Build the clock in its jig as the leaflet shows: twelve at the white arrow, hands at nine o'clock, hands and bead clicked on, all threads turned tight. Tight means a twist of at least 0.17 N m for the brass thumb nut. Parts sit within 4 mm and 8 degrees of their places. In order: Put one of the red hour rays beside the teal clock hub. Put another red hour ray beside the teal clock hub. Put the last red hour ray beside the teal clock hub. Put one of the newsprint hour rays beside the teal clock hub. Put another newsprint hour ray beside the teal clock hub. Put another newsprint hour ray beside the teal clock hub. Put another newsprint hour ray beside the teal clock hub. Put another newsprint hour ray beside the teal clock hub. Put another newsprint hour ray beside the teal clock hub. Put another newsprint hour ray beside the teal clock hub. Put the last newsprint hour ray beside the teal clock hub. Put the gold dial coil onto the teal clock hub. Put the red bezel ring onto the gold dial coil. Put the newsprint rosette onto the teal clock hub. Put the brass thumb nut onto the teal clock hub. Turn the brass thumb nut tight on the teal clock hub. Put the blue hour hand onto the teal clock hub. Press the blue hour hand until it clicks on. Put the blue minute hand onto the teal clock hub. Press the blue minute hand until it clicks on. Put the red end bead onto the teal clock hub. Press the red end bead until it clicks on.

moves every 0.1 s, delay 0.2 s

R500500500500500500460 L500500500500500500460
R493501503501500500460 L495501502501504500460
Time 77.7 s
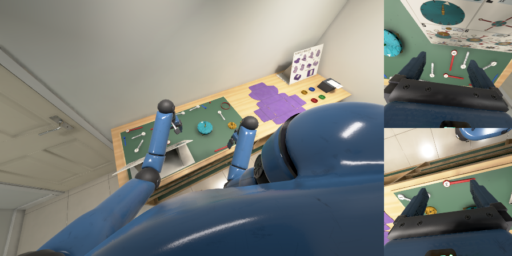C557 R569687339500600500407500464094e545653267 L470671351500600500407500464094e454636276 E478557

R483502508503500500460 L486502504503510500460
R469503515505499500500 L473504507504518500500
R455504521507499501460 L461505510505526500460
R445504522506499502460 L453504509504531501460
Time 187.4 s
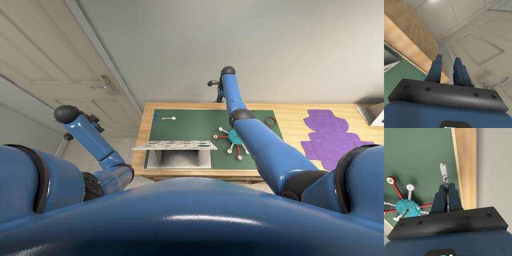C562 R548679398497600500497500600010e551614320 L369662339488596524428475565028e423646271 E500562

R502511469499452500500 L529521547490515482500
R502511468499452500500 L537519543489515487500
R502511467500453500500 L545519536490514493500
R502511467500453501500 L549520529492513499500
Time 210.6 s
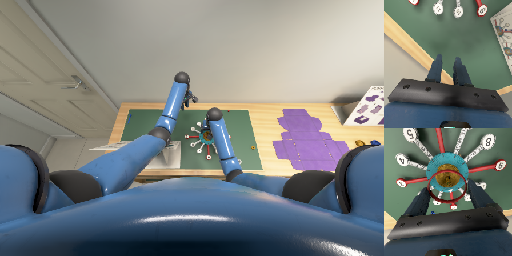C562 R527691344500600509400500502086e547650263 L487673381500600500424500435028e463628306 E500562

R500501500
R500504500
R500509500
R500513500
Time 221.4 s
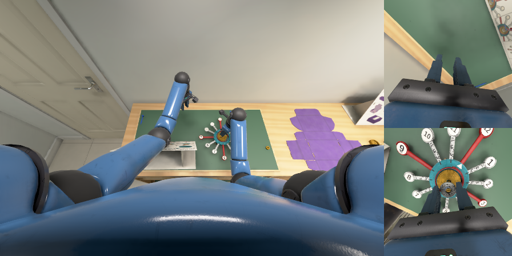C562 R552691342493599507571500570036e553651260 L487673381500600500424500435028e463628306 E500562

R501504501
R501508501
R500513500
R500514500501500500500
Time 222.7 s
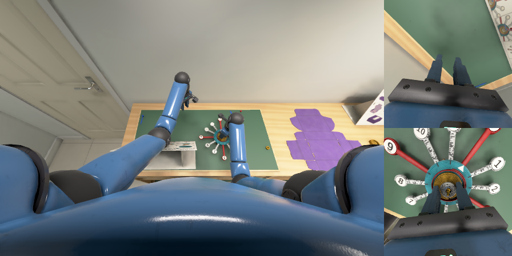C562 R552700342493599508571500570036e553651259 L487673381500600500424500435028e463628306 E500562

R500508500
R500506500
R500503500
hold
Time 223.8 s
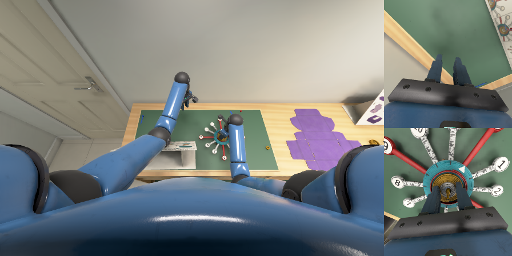C562 R552704343493599508571500570037e553651258 L487673381500600500424500435028e463628306 E500562

R500493500
R500481500
R500469500
R501462500
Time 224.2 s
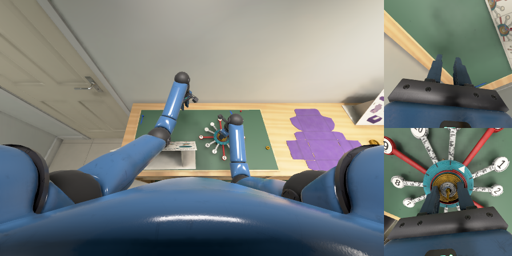C562 R552703343493599508571500570040e553651258 L487673381500600500424500435028e463628306 E500562

R509467498499495499500
R522482495498487498500
R537499493498479497500
R549511490498473497500
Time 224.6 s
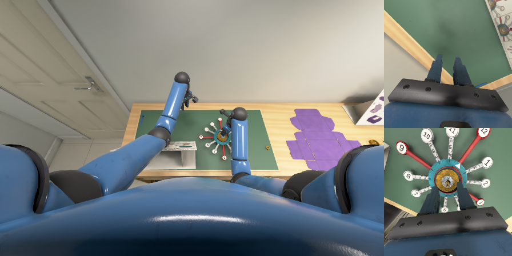C562 R554688342493599508569499572040e553651261 L487673381500600500424500435028e463628306 E500562

R557514488498469497500
R559511487498467497500
R560509487499467497500
R561508487499467497500
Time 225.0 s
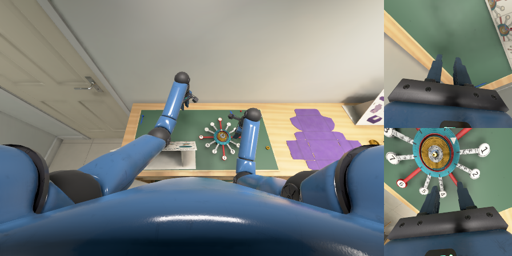C562 R574691338495600502537500593040e556651261 L487673381500600500424500435028e463628306 E500562

R561509487500467498500
R561510486500466498500
R559508485500466498500
R558502486501465499500
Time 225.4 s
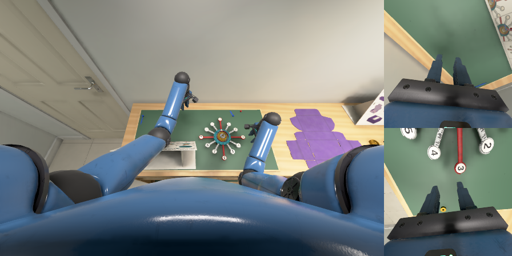C562 R600695332498600500488500599040e563650264 L487673381500600500424500435028e463628306 E500562

R552504487501469499500
R541511489501476499500
R526516493500484499500
R511518498500492499500
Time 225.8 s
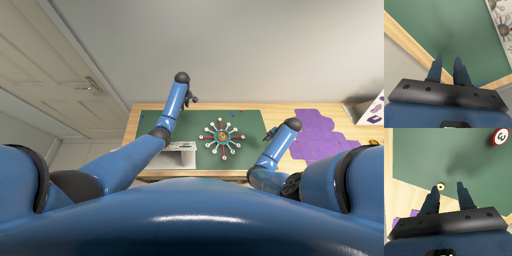C562 R625697325499600500441499581040e572647267 L487673381500600500424500435028e463628306 E500562

R502515500
R500507500
hold
hold
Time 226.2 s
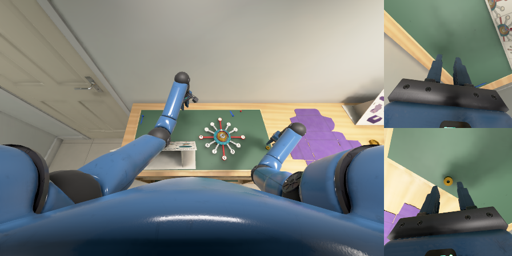C562 R632705324499600500430499571040e575646268 L487673381500600500424500435028e463628306 E500562

R498510499500500499497
R497521499
R498523499
R499519500
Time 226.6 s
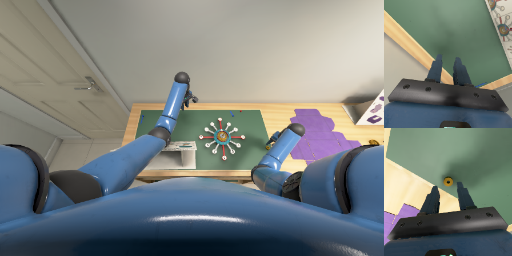C562 R632707323500600500430500571040e575646268 L487673381500600500424500435028e463628306 E500562

R500511500
R500503500
hold
hold
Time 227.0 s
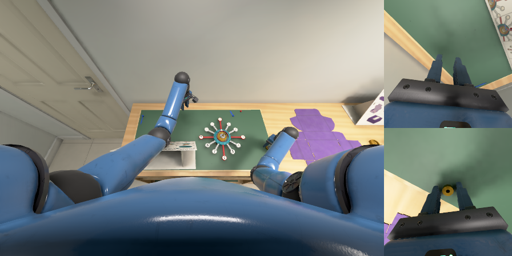C562 R631715323500600500430500571037e574646268 L487673381500600500424500435028e463628306 E500562

R500500500500500500462
R500500500
hold
hold
hold
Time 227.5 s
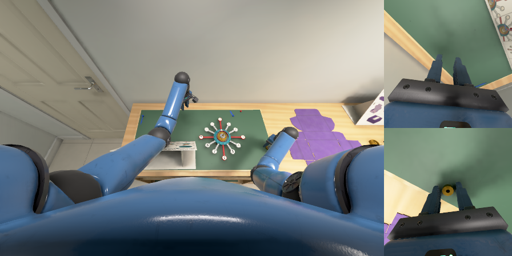C562 R631715323500600500430500571024e575646268 L487673381500600500424500435028e463628306 E500562

hold
R499493499
R499482500
R495476502500494500500
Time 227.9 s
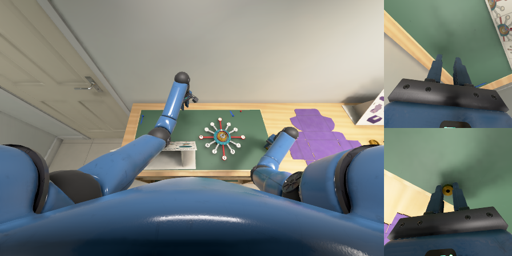C562 R631715323500600500430500571024e574646268 L487673381500600500424500435028e463628306 E500562

R486476504499484501500
R476481506499473501500
R467489509499462501500
R462494510499456501500
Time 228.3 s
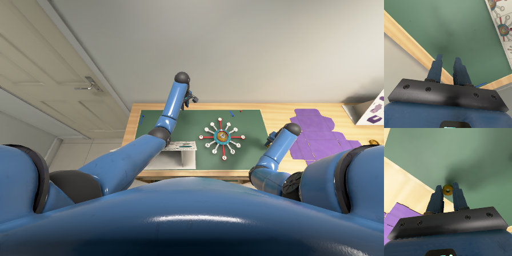C562 R627705325500600500419500559024e573647267 L487673381500600500424500435028e463628306 E500562

R461494511499455501500
R461493511500454501500
R461490512500454501500
R460488511500455501500
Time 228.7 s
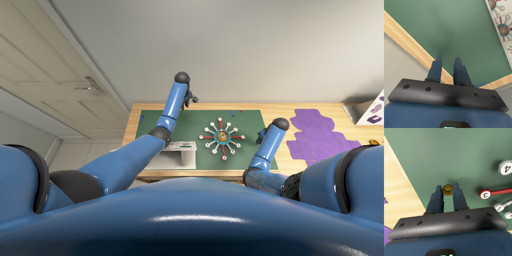C562 R609701330500600498401500487024e565649265 L487673381500600500424500435028e463628306 E500562

R459487511500455501500
R459488509500454502500
R458490508500454502500
R459491508500455502500
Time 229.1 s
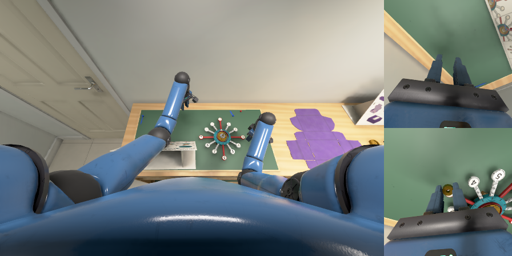C562 R593697335500600498426499433024e561650264 L487673381500600500424500435028e463628306 E500562

R460490508500455501500
R461488509501454501500
R461486510502454501500
R462484511503455501500
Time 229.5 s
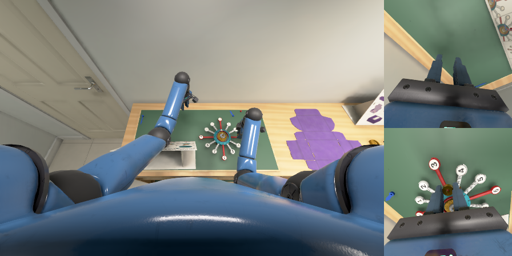C562 R575692338500600498487498401024e557650263 L487673381500600500424500435028e463628306 E500562

R463484509502457500500
R468491506501462500500
R475501502500471501500
R484509498499481501500
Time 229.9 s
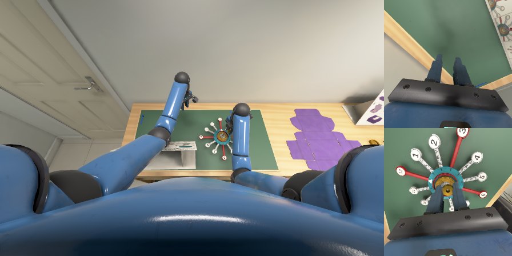C562 R558686343501600501551501414024e554650265 L487673381500600500424500435028e463628306 E500562

R494514497
R499512498499498500500
R500506499
R500501500
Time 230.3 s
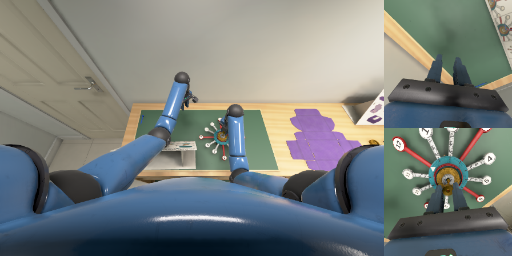C562 R553690342500600500570500428024e552650265 L487673381500600500424500435028e463628306 E500562

hold
hold
R500501500
R500503500
R500508500
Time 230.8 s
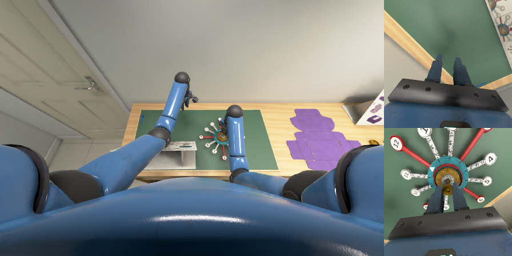C562 R553691342500600500570500429024e552650265 L487673381500600500424500435028e463628306 E500562

R500513499
R500515499
R500514500
R500512500
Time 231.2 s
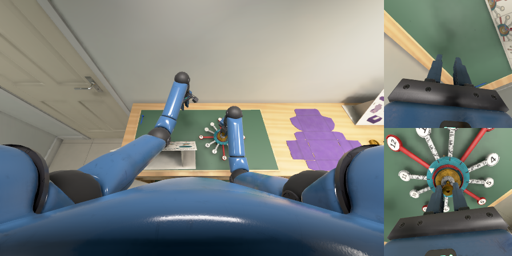C562 R553695342500600499570500429024e552650264 L487673381500600500424500435028e463628306 E500562

R500509499
R500505499
hold
hold
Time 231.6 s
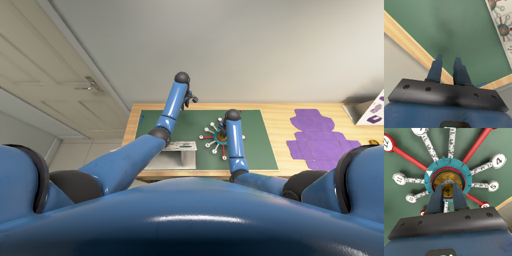C562 R553700342500600499570500429024e552650263 L487673381500600500424500435028e463628306 E500562

R500500500500523500500
R500500500500545500500
R500500500500553500500
R500500500500553500500
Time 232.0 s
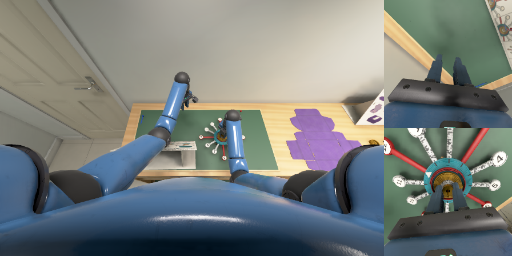C562 R553701342500600500560500420024e552650263 L487673381500600500424500435028e463628306 E500562

R500500500500553500500
R500500500500554500500
R500500500500554500500
R500500500500553500500
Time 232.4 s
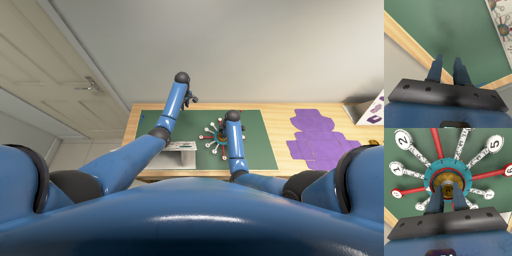C562 R553701342500600500484500401024e552650263 L487673381500600500424500435028e463628306 E500562

R500500501500553500500
R500500501500554500500
R500500500500554500500
R500500500500553500500
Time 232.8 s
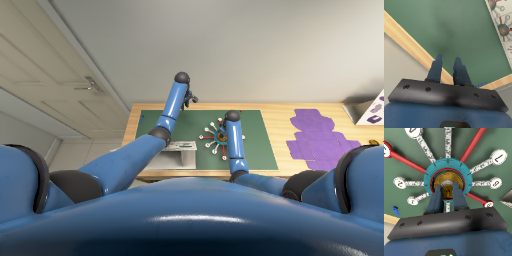C562 R553701342500600500417500444024e552650263 L487673381500600500424500435028e463628306 E500562

R500500500500553500500
R500500500500554500500
R500500500500554500500
R500500501500553500500
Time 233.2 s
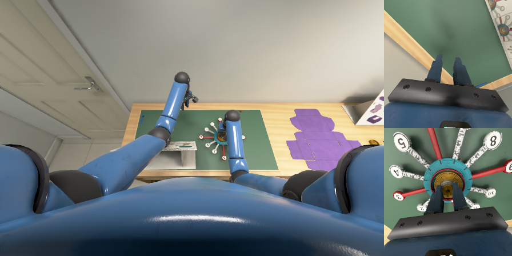C562 R553701342500600500402500522024e552650263 L487673381500600500424500435028e463628306 E500562

R500500501500553500500
R500500500500554500500
R500500500500554500500
R500500500500554500500
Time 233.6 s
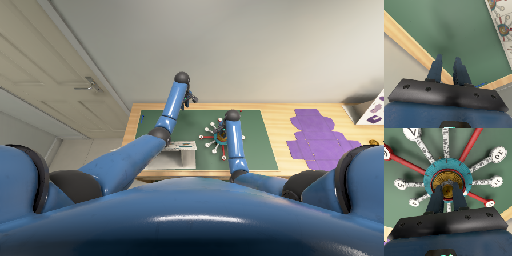C562 R553701342500600500448500586024e552650263 L487673381500600500424500435028e463628306 E500562

R500500500500553500500
R500500500500553500500
R500500500500554500500
R500500500500554500500
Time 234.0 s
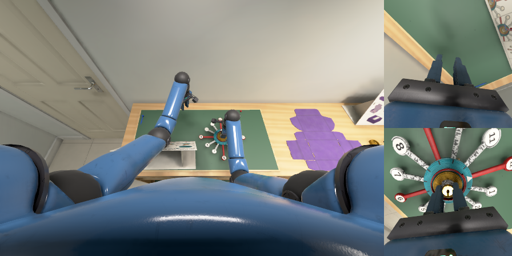C562 R553701342500600500527500596024e552650263 L487673381500600500424500435028e463628306 E500562

R500500500500553500500
R500500500500549500500
R500500500500531500500
R500500500500511500500
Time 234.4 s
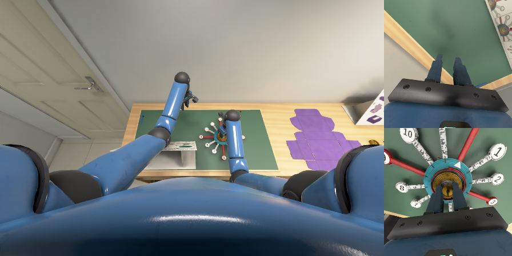C562 R553701342500600500592500538024e552650263 L487673381500600500424500435028e463628306 E500562

hold
hold
R500500500500500500510
hold
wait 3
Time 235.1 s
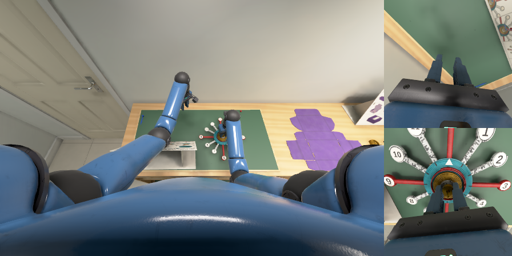C562 R553701342500600500598500520024e552650263 L487673381500600500424500435028e463628306 E500562

hold
R500499500500496500500
R500499500500477500500
R500500500500456500500
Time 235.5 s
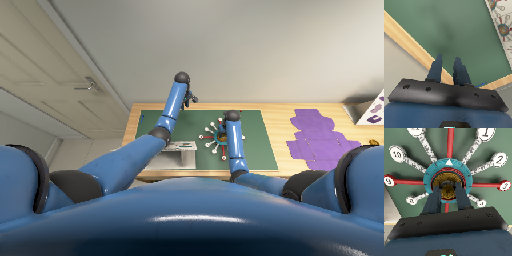C562 R553701342500600500598500520034e552650263 L487673381500600500424500435028e463628306 E500562

R500500500500447500500
R500499500500445500500
R500499500500445500500
R500500499500445500500
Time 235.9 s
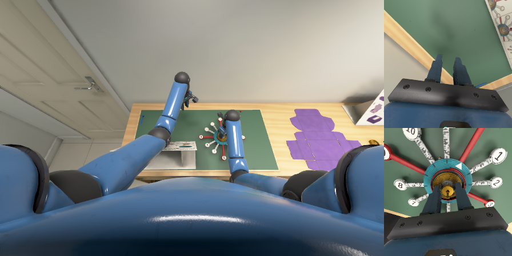C562 R553701343500600500573500569034e552650263 L487673381500600500424500435028e463628306 E500562

R500500499500445500500
R500500500500445500500
R500499500500445500500
R500499500500445500500
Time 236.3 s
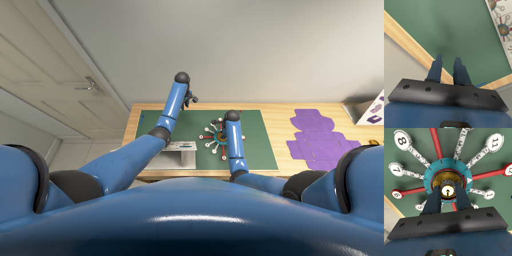C562 R553701342500600500487500599034e552650263 L487673381500600500424500435028e463628306 E500562

R500500500500444500500
R500500500500444500500
R500500499499445500500
R500499499499445500500
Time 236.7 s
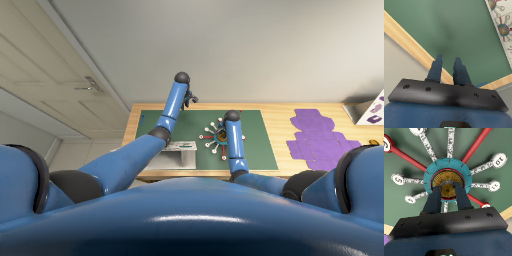C562 R553701343500600500424500565034e552650263 L487673381500600500424500435028e463628306 E500562

R500499500500445500500
R500500500500445500500
R500500500500445500500
R500499500500445500500
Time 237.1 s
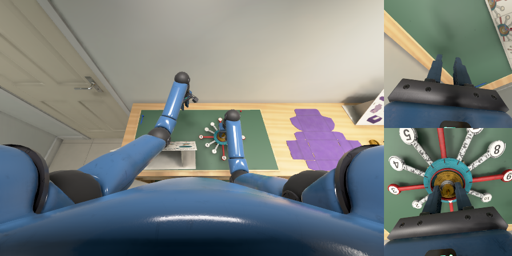C562 R553701342500600500401500487034e552650263 L487673381500600500424500435028e463628306 E500562

R500499500500445500500
R500500500500445500500
R500500500500445500500
R500500500500445500500
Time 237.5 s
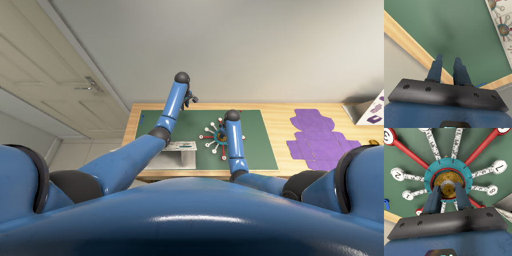C562 R553701342500600500443500418034e552650263 L487673381500600500424500435028e463628306 E500562

R500499500500445500500
R500499500500445500500
R500499499500445500500
R500500499500445500500
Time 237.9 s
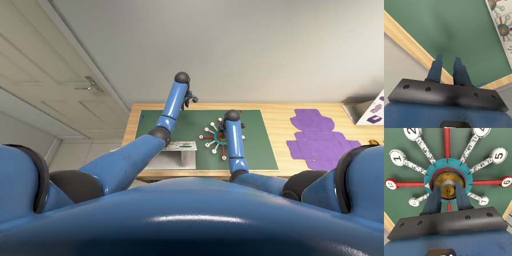C562 R553701343500600500523500403034e552650263 L487673381500600500424500435028e463628306 E500562

R500500500500445500500
R500500500500449500500
R500500500500468500500
R500500500500488500500
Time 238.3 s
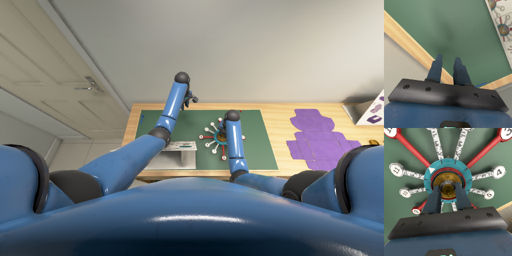C562 R553701342500600500588500452034e552650263 L487673381500600500424500435028e463628306 E500562

hold
hold
R500499499500501500466
hold
